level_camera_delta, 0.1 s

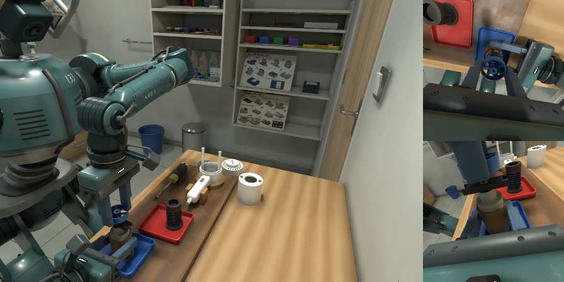R -184 441 408, 35 21 91, 93 0 -36, 45. L -183 361 406, -1 100 0, -38 0 -93, 44. Base. Camera 508, 1 43 90, 100 -3 0

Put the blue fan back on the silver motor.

R500501500500500500488 L500512500500500500488 B500500500
